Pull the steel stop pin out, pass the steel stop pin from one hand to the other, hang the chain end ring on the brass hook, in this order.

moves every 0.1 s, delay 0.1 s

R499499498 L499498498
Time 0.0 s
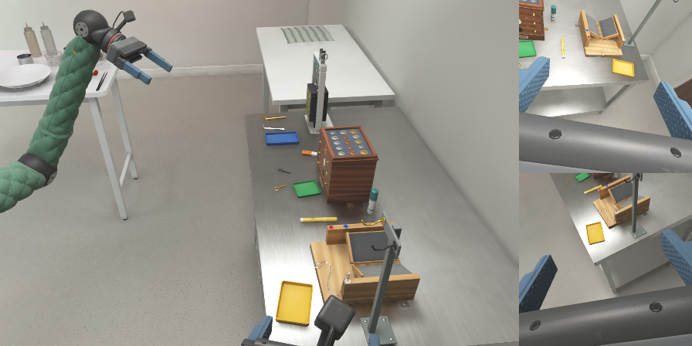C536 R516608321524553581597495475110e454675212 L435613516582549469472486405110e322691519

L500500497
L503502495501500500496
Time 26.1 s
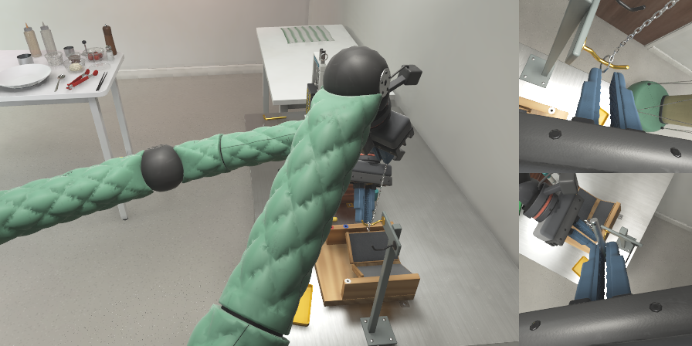C536 R555605404541584536567500425005e467623296 L556658418492570429407469480011e435649461

hold
R498500498 L498498500
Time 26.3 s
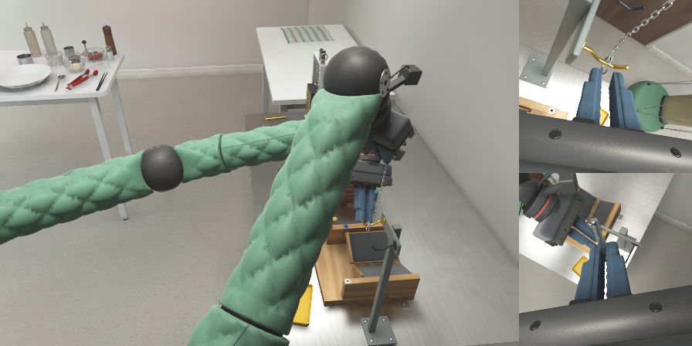C536 R555605404541584536567500425005e467623296 L556658418492570429407469480010e435649461

R497504497e500508511 L498497503
R495511497 L497495507
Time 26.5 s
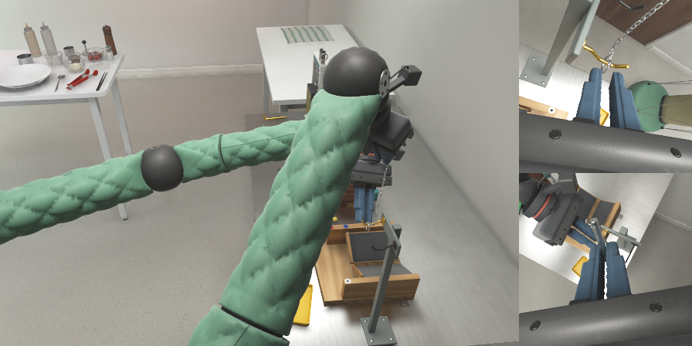C536 R555605404541584536567500425005e467623296 L556658419492570429407469480010e435649461

R494518497 L496493511501499499509
R491526496 L492491516502497498500
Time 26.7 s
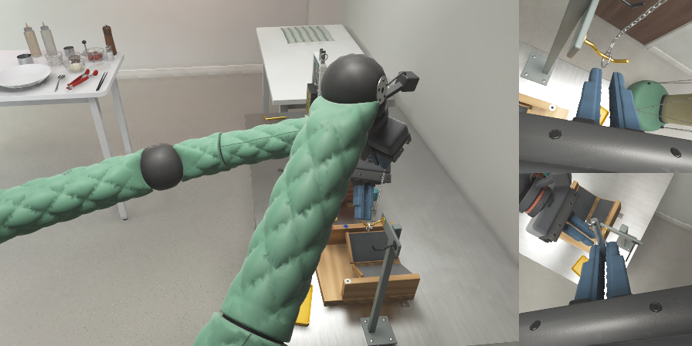C536 R554608404541584536567500425005e468626295 L555657421492570429407469480010e435648462

R487534495 L487488520504495497521
R482541496 L481487524506492495500
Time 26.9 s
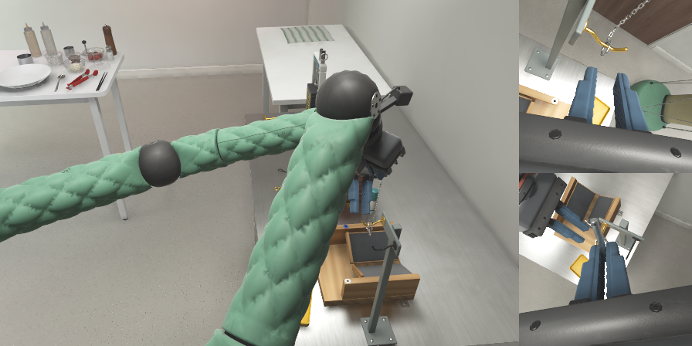C536 R552615403541584536566499425005e469631293 L554655425495571430407471477029e433648465

R480547495500499501500 L475486526508489492517
R479548497 L472487526509487491500
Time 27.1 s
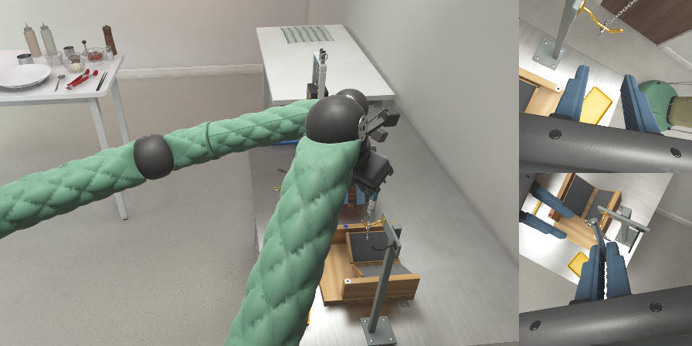C536 R549624402541584536566499425005e470638288 L550653430503575434408476470045e428648473

R480552496e500546489 L471486527509487491513
R482553497501500500500e499547493 L472486525508488492500
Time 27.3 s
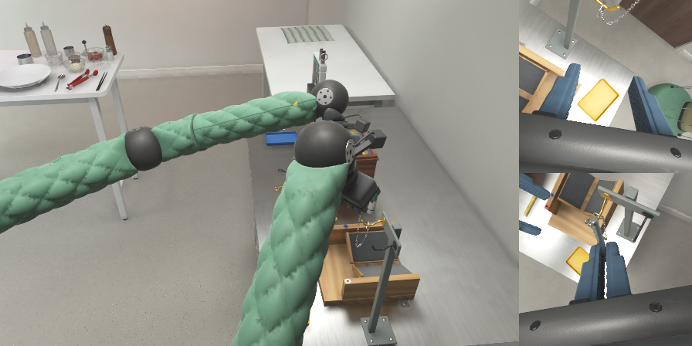C536 R545634402541584536567500426005e471646284 L544651436514579440410485460062e419648483

R488553497502501499500 L476487522507489493505
R492556499502501498500 L481490517506491494500
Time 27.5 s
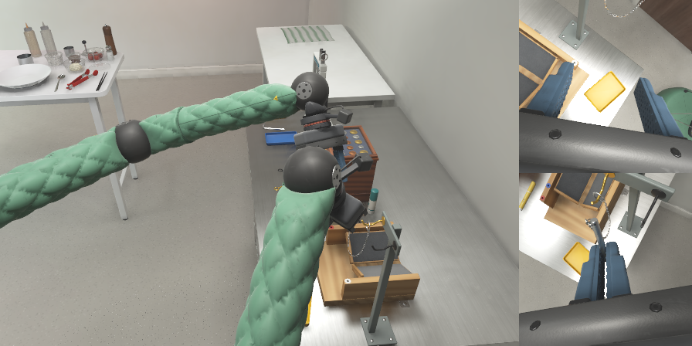C536 R541645402541583537567500426005e471656280 L539648441523581446413493452070e411648491

R496556500502501498500 L487493511504494496500
R498555501502501498500 L493495505502497498500
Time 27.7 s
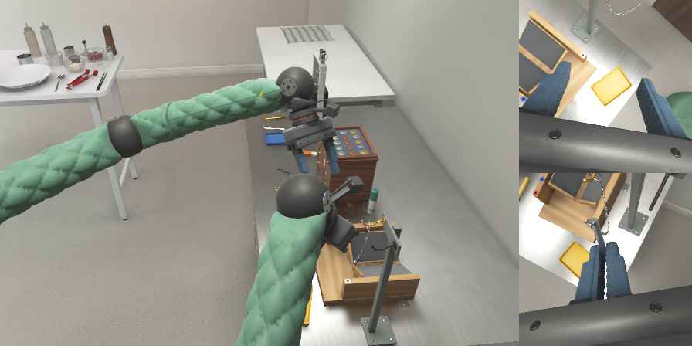C536 R540657402543582537566500425005e470664277 L535647445530582451416498446070e404648497

R499556501502501498500
R500555501503501497500
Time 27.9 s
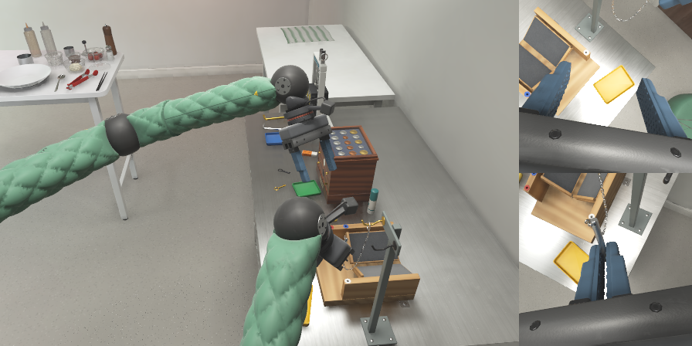C536 R540669402544581538565500424005e469671275 L535646446532582452417500445070e402647499

R502556502503501497500e490539500 L498498499
R505553504503501497500e490536505
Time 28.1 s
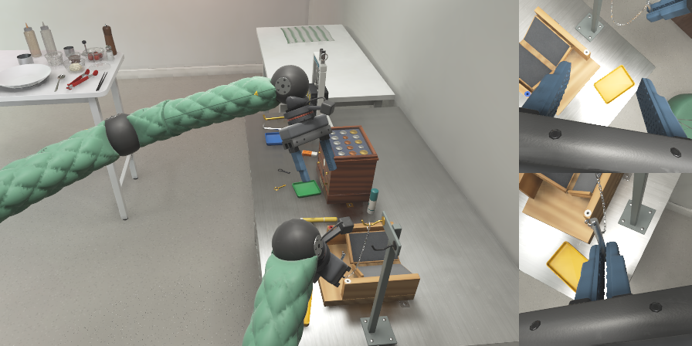C536 R541681403546579539565500424005e467679272 L535646446531582452417500445070e402647499

R508553507503501497500 L498498499
R512551508503501496500
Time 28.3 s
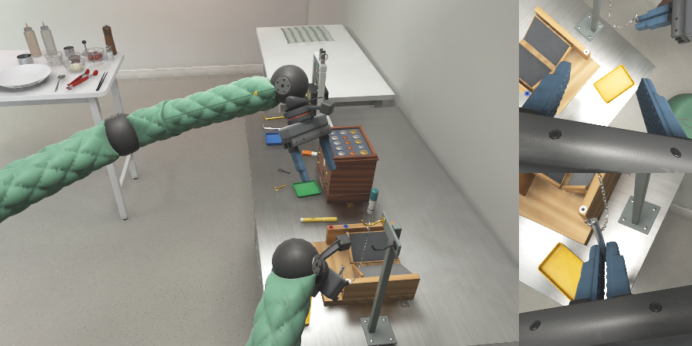C536 R542693404548578540564500423005e465686272 L534646446531582452417500445070e402647499

R514550509503502496500
R516551509503502497500
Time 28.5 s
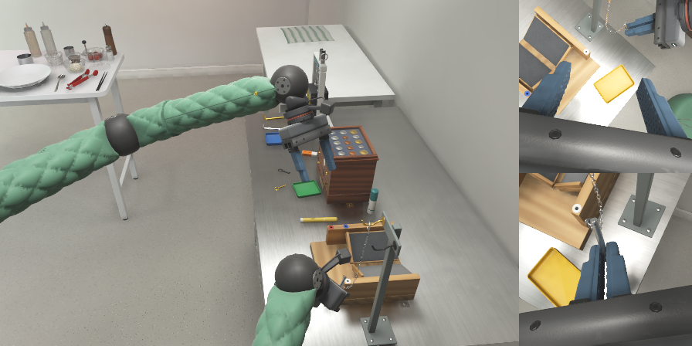C536 R545704406550576542564500423005e463692272 L534646446531582452417499445070e402647499

R516547509503501497500
R515544508503501497500
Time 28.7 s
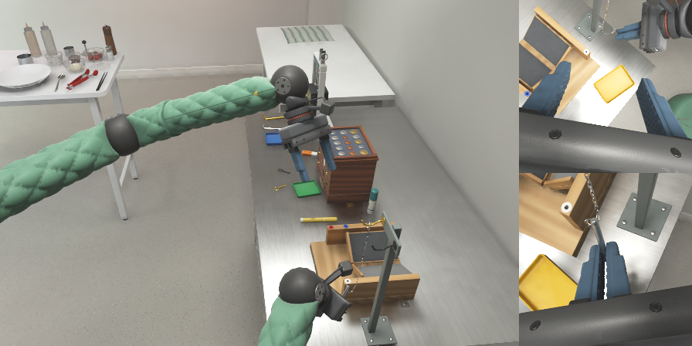C536 R549714408552574542563501422005e462697274 L534646446531582452417499445070e402647499

R512538507502501497500
R508528505502501498500
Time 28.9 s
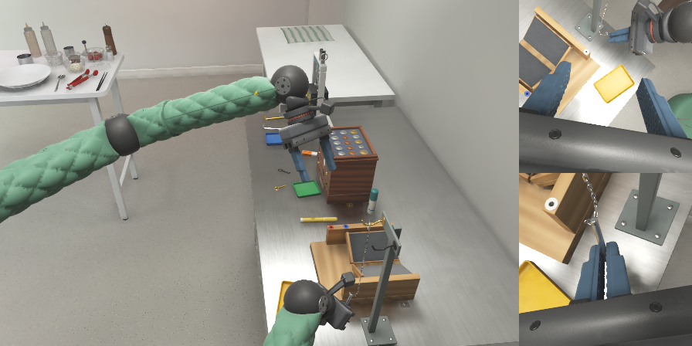C536 R552724410554572543562501422005e460701276 L534646446531582452417499445070e402647499

R506520503
R503512501
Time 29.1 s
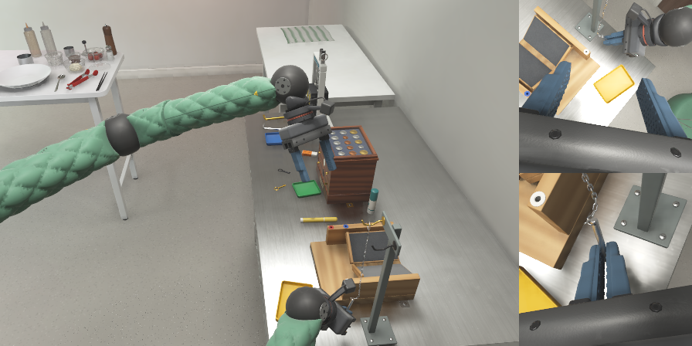C536 R554729411555571544562501421005e458704278 L534646446531582452417499445070e402647499

R501505500 L499498498
R500501500
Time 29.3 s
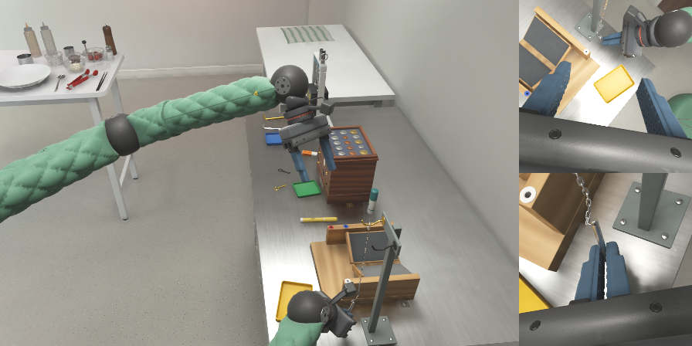C536 R554732412555571544562501421005e458705279 L534646446531582452417499445070e402647499

L499498498
hold
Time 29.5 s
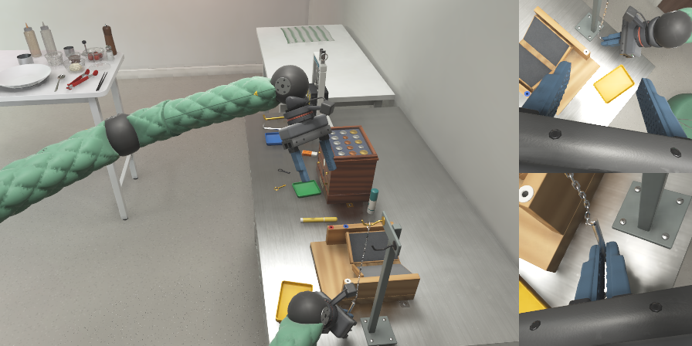C536 R554733412555571544562501421005e458705280 L534646446531582452417499445070e402647499

hold
hold
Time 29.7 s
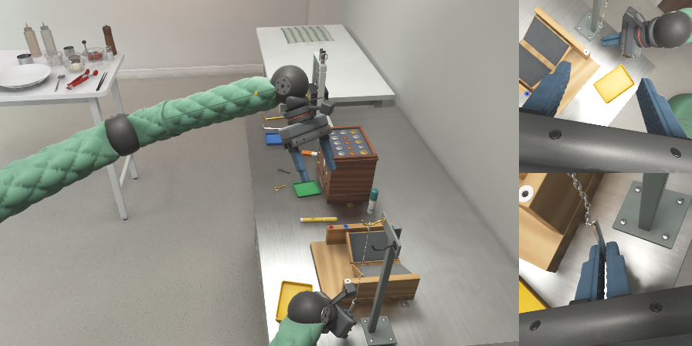C536 R554733412555571544562501421005e458705280 L534646446531582452417499445070e402647499

hold
hold
R499498499500500499522
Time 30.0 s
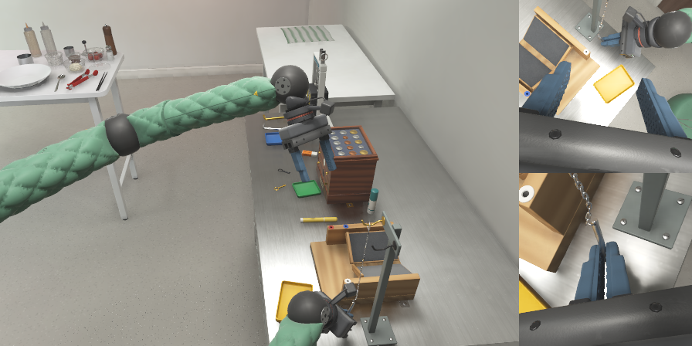C536 R554732412555571544562501421005e458705280 L534646446531582452417499445070e402647499

hold
R499498499500500500500
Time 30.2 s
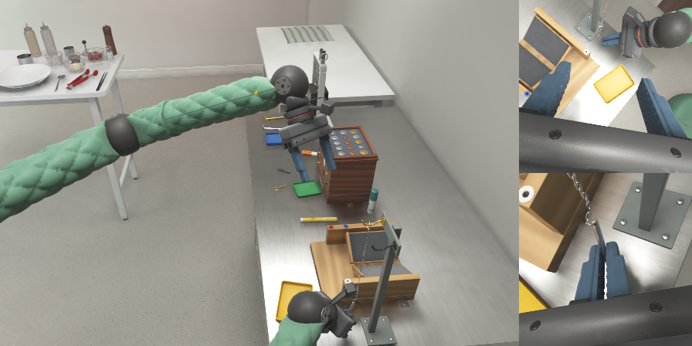C536 R555732412555571544562501421006e458705280 L534646446531582452417499445070e402647499

hold
R498498498
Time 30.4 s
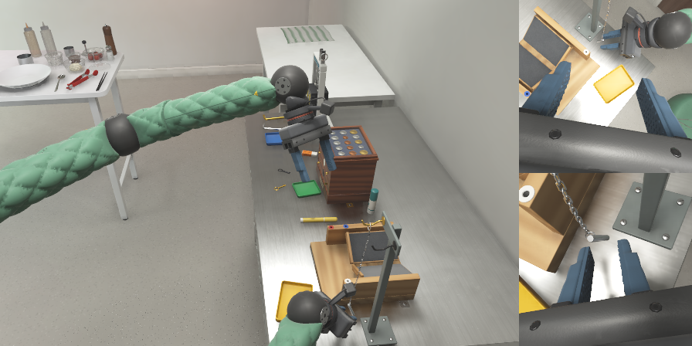C536 R555732412555571544562500421027e458705280 L534646446531582452417499445070e402647499

R495497495
R490495491
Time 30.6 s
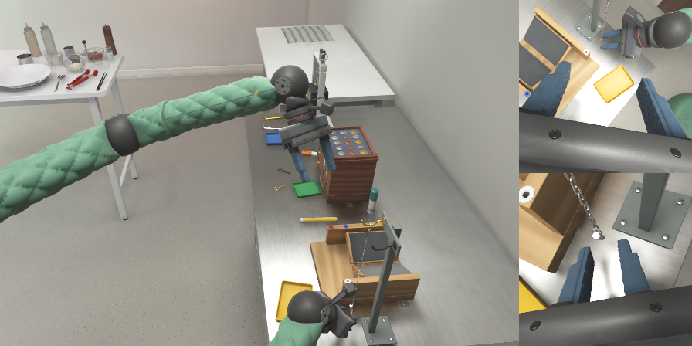C536 R554732412555571544562501421027e458705280 L534646446531582452417499445070e402647499

R484491487500500501503
R478486482498500502515
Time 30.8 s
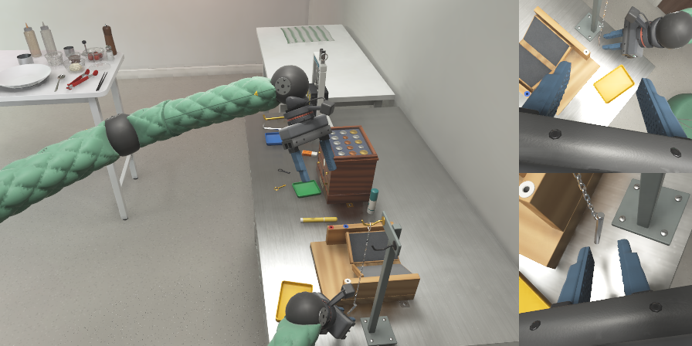C536 R553732411555571544562500421027e457706277 L534646446531582452417499445070e402647499

R473480477497500503500
R470476475496499505518
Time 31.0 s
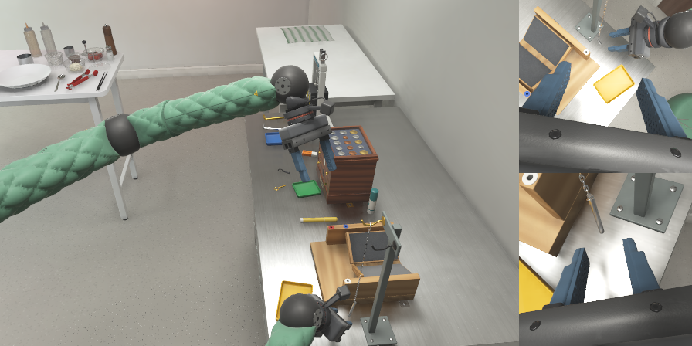C536 R548729407554572543562500421042e457706273 L534646446531582452417499445070e402647499

R468473474495499506500
R471474477494499507509
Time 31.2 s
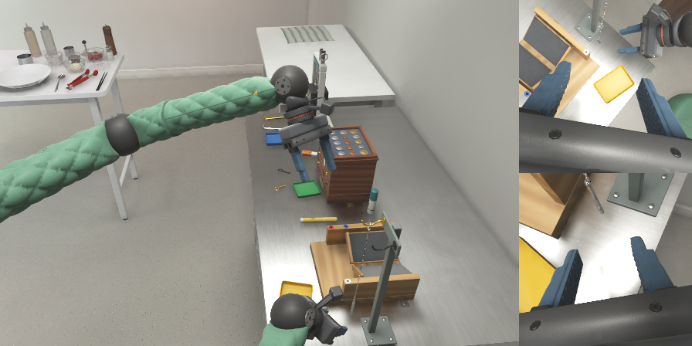C536 R542725402552575541562500422060e458705267 L534646446531582452417499445070e402647499

R477478482495500506500
R485484488496500504500
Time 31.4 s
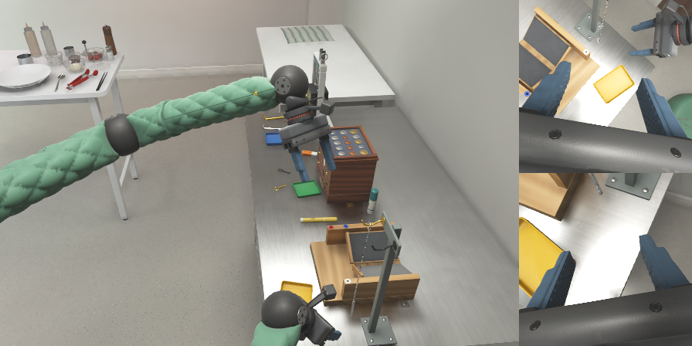C536 R536720397549578539562500422069e459703263 L534646446531582452417499445070e402647499

R492491493 L499498499
R496496496
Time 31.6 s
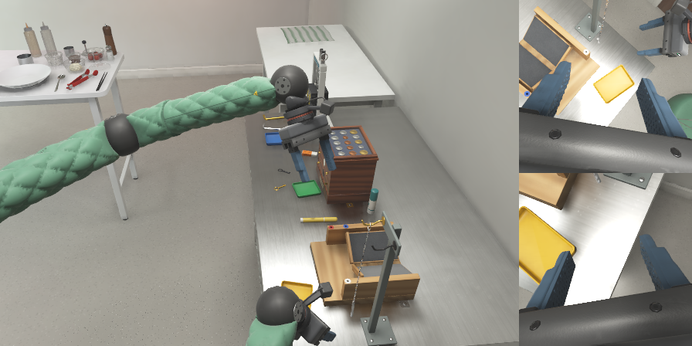C536 R533717395546581536562499422069e459701261 L534646446531582452417499445070e402648499

R498498498500500501500
hold
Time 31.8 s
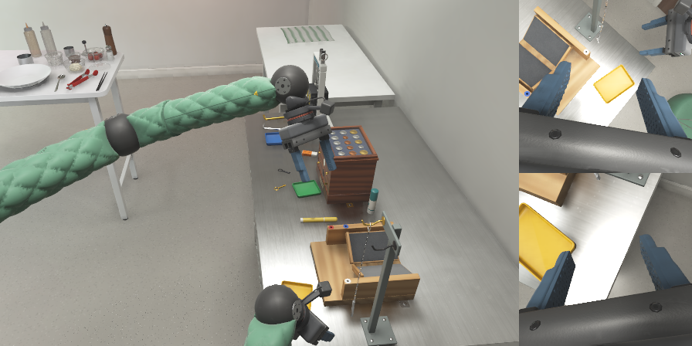C536 R532716394546581536562499422069e459701261 L534646446531582452417499445070e402647499

hold
hold
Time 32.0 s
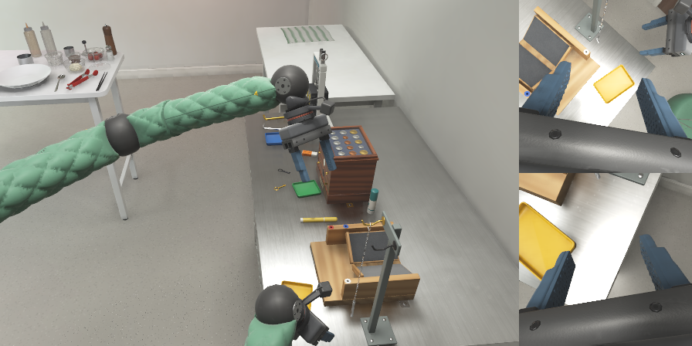C536 R532716394545582536562500422069e459701261 L534646446531582452417499445070e402647499

hold
hold
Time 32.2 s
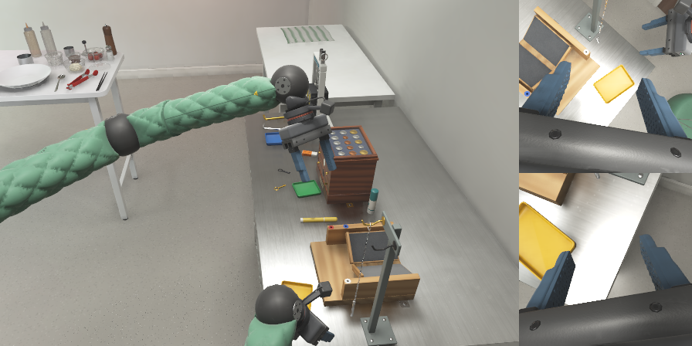C536 R532716394545582536562500422069e459701261 L534646446531582452417499445070e402647499

hold
hold
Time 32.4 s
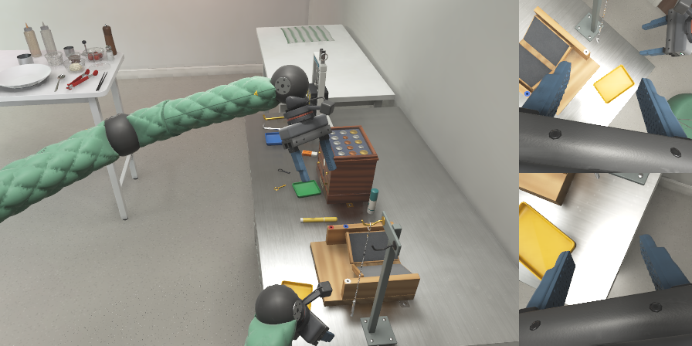C536 R532716394545582536562500422069e459701261 L534646446531582452417499445070e402647499

hold
hold
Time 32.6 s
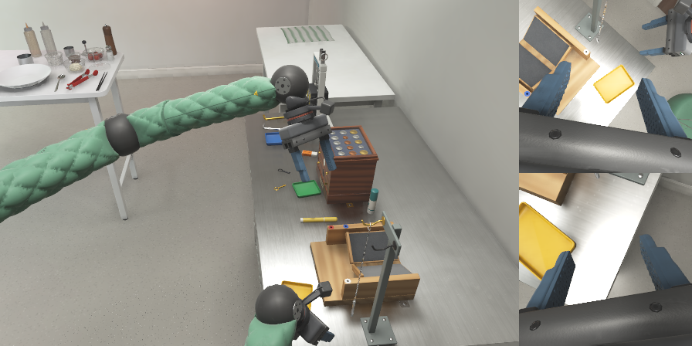C536 R532716394545582536562500422069e459701261 L534646446531582452417499445070e402647499

hold
hold
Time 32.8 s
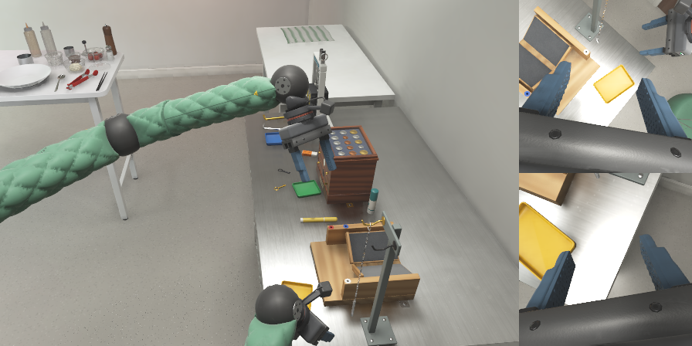C536 R532716394545582536562500422069e459701261 L534646446531582452417499445070e402647499

hold
hold
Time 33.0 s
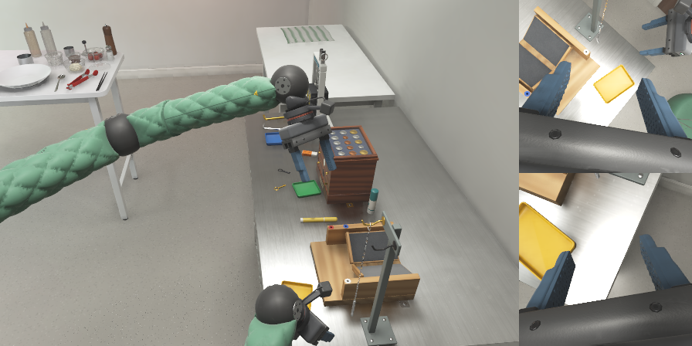C536 R532716394545582536562500422069e459701261 L534646446531582452417499445070e402647499

hold
hold
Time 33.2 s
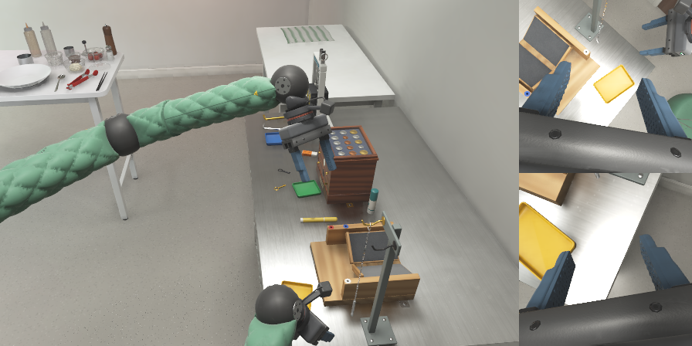C536 R532716394545582536562500422069e459701261 L534646446531582452417499445070e402647499

hold
hold
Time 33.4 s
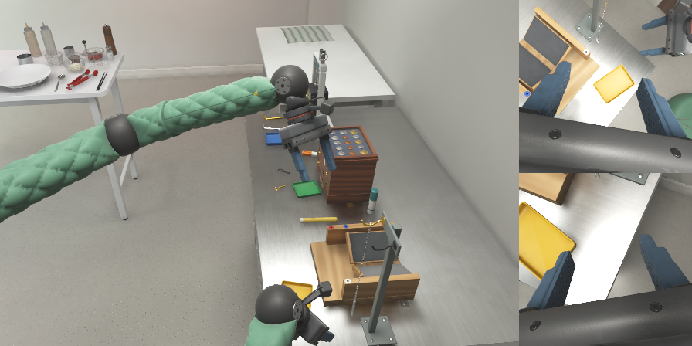C536 R532716394545582536562500422069e459701261 L534646446531582452417499445070e402647499

hold
hold
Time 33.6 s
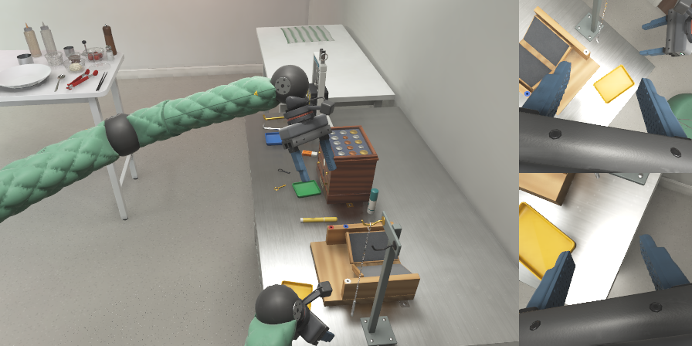C536 R532716394545582536562500422069e459701261 L534646446531582452417499445070e402647499

done
